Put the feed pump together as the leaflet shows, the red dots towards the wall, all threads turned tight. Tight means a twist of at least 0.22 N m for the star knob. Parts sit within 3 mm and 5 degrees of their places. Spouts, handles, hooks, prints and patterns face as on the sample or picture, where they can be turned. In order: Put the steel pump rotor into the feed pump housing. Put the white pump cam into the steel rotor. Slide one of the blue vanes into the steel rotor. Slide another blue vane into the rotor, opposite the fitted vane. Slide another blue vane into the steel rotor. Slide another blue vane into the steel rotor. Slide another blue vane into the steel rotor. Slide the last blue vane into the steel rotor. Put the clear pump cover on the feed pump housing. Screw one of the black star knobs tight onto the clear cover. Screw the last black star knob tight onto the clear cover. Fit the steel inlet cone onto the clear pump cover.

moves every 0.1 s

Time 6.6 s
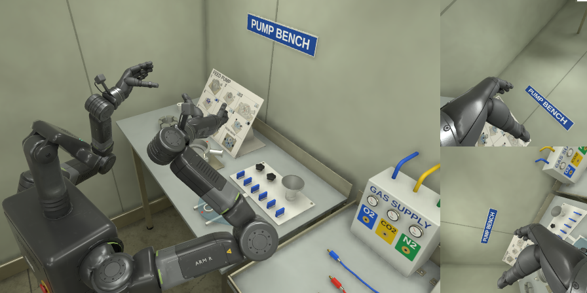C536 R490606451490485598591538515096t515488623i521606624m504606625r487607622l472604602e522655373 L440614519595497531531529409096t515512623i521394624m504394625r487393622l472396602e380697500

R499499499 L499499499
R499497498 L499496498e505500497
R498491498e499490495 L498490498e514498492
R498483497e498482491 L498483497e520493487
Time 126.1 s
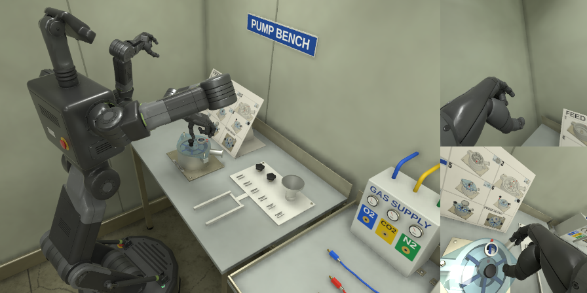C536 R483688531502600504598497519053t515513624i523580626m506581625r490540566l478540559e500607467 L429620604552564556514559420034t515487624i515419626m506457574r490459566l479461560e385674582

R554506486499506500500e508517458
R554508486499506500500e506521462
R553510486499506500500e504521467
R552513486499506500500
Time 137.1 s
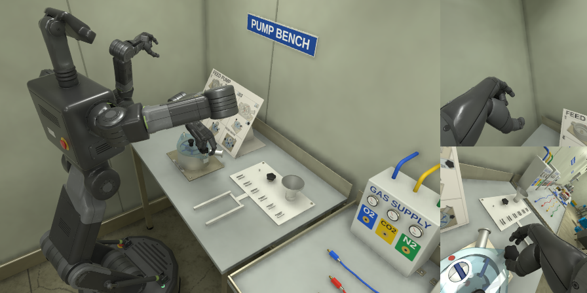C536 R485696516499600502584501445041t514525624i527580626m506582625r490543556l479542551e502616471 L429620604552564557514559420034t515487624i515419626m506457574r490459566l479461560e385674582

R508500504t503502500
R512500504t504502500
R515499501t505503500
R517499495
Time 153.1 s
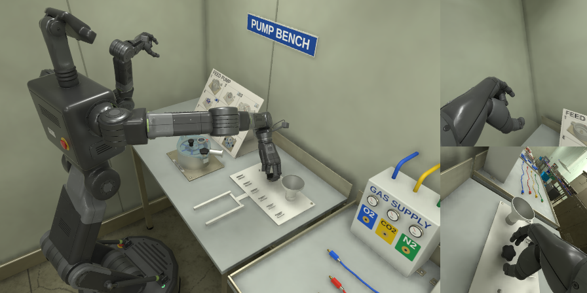C536 R554715500499600500529500404048t515515624i524578626m506578625r490540566l479540559e503632468 L429619604552564557514559420034t515487624i515419626m506457574r490459566l479461560e385674582

R499507499t500504500i500494499m500495500
R499504499t500504500i500494499m500495500
Ri500494500m500495500
Rt500504500m500495500
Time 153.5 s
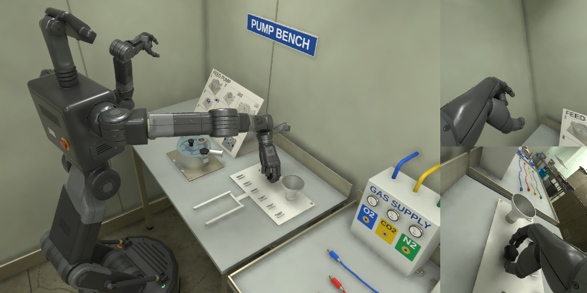C536 R554717499500600500526500403036t515520624i524571625m506572625r490540566l479540559e503634469 L429620604552564557514559420034t515487624i515419626m506457574r490459566l479461560e385674582

Rt500504500i500496500m501495500
Rt500504500i500494500m501495500
Rt500504500i500494500m500495500
Rt501500500i500499500m500499500
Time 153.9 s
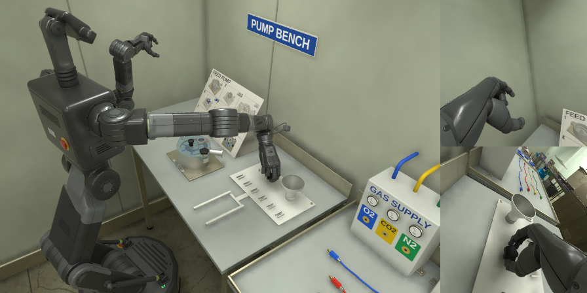C536 R554717499500600500526500403029t515523624i524567626m507568626r490540566l479540559e503634469 L429619604552564557514559420034t515487624i515419626m506457574r490459566l479461560e385674582

Rt501509498i499497498m500496498r500500499l500500499
Rt502517495i498493497m500492496r500500497l500500497
Rt502523493i498489496m499489495
Ri498489497r500500497
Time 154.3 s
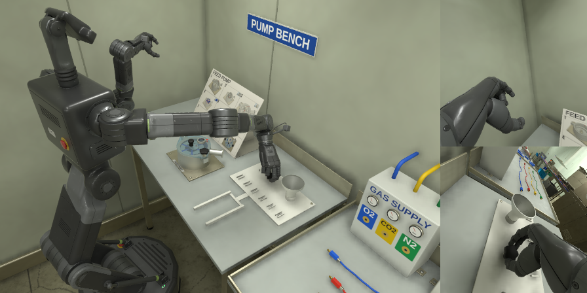C536 R554717499500600500526500403026t515526624i524566625m506567625r490540563l479540557e503634469 L429620604552564556514559420034t515487624i515419626m506457574r490459566l479461560e385674582

R498497500i498489497m500489496r500500497l501501498
R498492500t501520494l501501498
R499485500r500500497l500501498
R499481500r500500497l500500498
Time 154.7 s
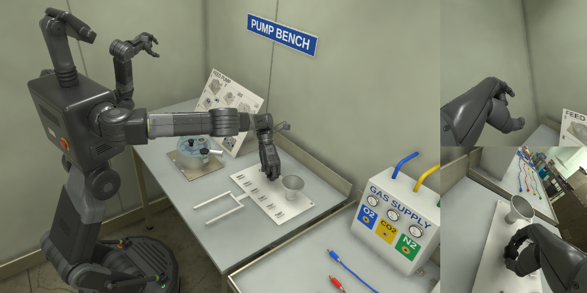C536 R554715499500600500526500403025t516526624i524565625m506567625r490540560l479541555e503633469 L429620604552564557514559420034t515487624i515419626m506457574r490459566l479461560e385674582

R498480500
R497482500r500501498l500500498
R496482501500501500500
R493482503
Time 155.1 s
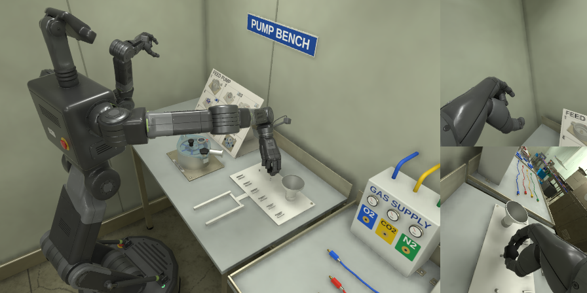C536 R554708500500600500525500403025t516526624i524565625m506567625r491541558l479541552e503629467 L429619604552564557514559420034t515487624i515419626m506457574r490459566l479461560e385674582

R489482505500502500500t500520494r499501499l500501499e499487499
R480482510500503500500
R470483516500504500500
R460483522500506500500r500501499
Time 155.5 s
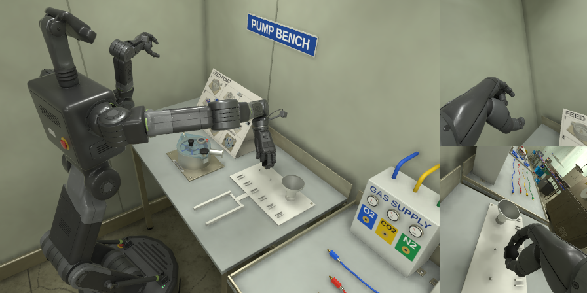C536 R547702503500600500522500402025t515526624i524565625m506567625r490542557l478542551e503624466 L429620604552564557514559420034t515487624i515419626m506457574r490459566l479461560e385674582

R453482526500507500500
R450482528500508500500
R450482528500508501500
R450483528499508501500
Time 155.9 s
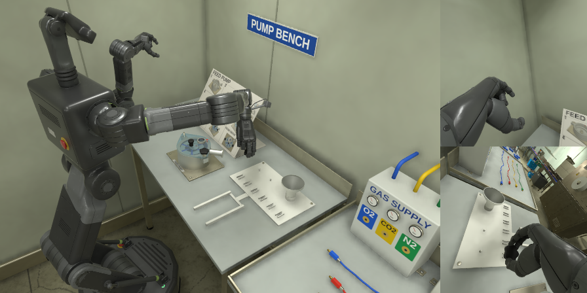C536 R528695514500600501512501401025t515526624i524565625m506567625r490542556l478542551e502621470 L429620604552564557514559420034t515487624i515419626m506457574r490459566l479461560e385674582

R449484528499507501500
R449485528500507500500e492487525
R449486527500508500500e490484527
R449487528500508500500e489488528
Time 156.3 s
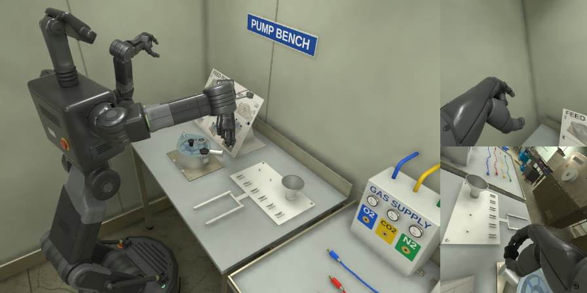C536 R509690525501600500501500400025t515526624i524565625m506567625r490542556l478542551e499616479 L429620604552564557514559420034t515487624i515419626m506457574r490459566l479461560e385674582

R449488528500508501500e489494528
R449490528500508501500e486491530
R449491528500508501500e483489532
R449493528501508500500e482492532
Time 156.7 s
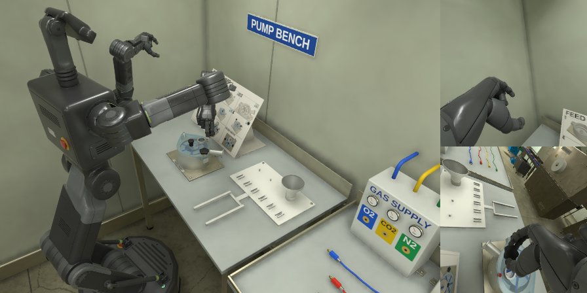C536 R488686536500600500490500400025t515526624i524565625m506567625r490542556l478542551e494612491 L429620604552564557514559420034t515487624i515419626m506457574r490459566l479461560e385674582

R449495528501508500500e482498531
R448497528500508500500
R450500527500507501500
R456503524500506501500
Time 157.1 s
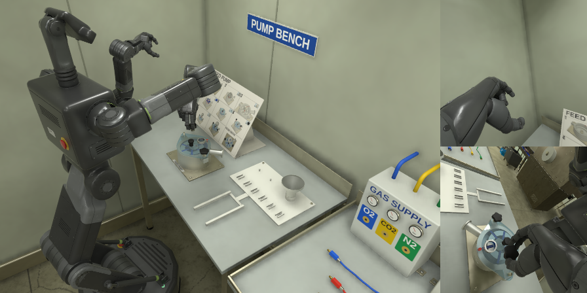C536 R468685548500600500480500402025t515526624i524565625m506567625r490542556l478542551e486613504 L428620604552564557514559420034t515487624i515419626m506457574r490459566l479461560e385674582

R464504520501505500500
R475505513501504500500
R485506507
R493506503500501501500
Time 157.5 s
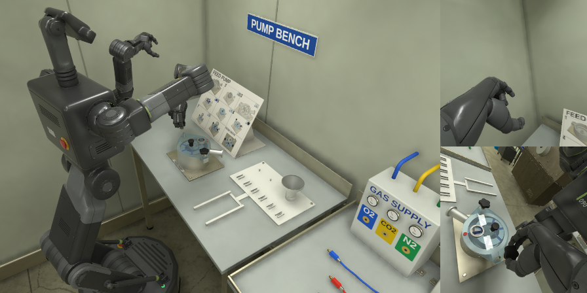C536 R457687554500600500474500403025t515526624i524565625m506567625r490542556l478542551e481615511 L428620604552564556514559420034t515487624i515419626m506457574r490459566l479461560e385674582

R497507501
R499507499
R500507499
R499504499
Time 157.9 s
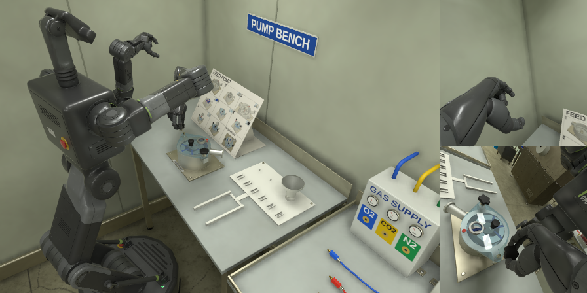C536 R456691554500600500474500403025t515526624i524565625m506567625r490542556l478542551e480617512 L428620604552564556514559420034t515487624i515419626m506457574r490459566l479461560e385674582

hold
hold
R500499499
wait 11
R500499498
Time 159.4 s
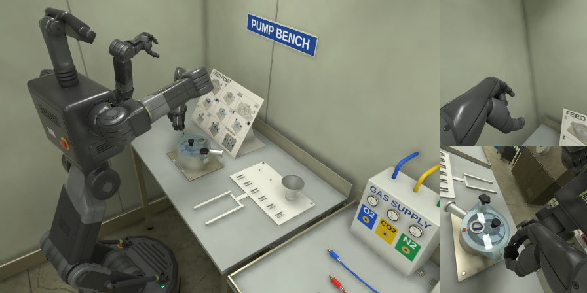C536 R456691555500600500474500403025t515526624i524565625m506567625r490542556l478542551e480618512 L428620604552564556514559420034t515487624i515419626m506457574r490459566l479461560e385674582

hold
hold
hold
R500499499
R502499499
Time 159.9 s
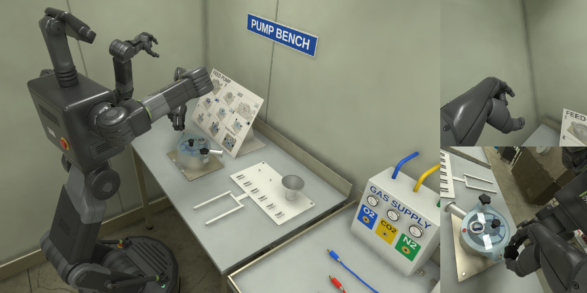C536 R457691554500600500474500403025t515526624i524565625m506567625r490542556l478542551e480618511 L428620604552564556514559420034t515487624i515419626m506457574r490459566l479461560e385674582

R503500500501501499500
R505500500
R505501500
R505501499
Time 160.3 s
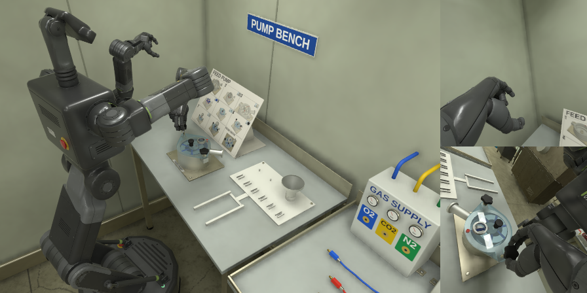C536 R459692555500600501473501404025t515526624i524565625m506567625r490542556l478542551e481618511 L428620604552564556514559420034t515487624i515419626m506457574r490459566l479461560e385674582

R503502499
R502503499
R500504499
R499505499
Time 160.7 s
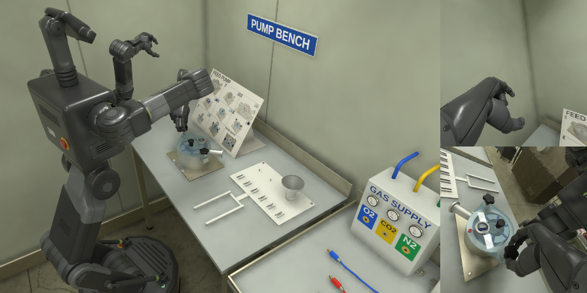C536 R459693555500600501473501404025t515526624i524565625m506567625r490542556l478542551e481619511 L428620604552564556514559420034t515487624i515419626m506457574r490459566l479461560e385674582

R499505499
R500505499
R500503499
hold
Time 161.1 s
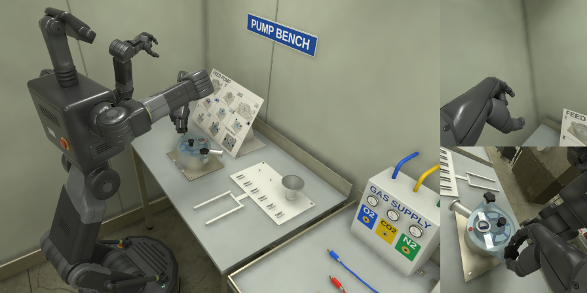C536 R459695555500600501473501404025t514526624i524565625m506567625r490542556l478542551e481620511 L428620604552564556514559420034t515487624i515419626m506457574r490459566l479461560e385674582

R500500499
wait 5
Rt503500500i500505500m501506500l501500500
Rt504499500i499504499m501504499
Rt505500500i499505499m501504499
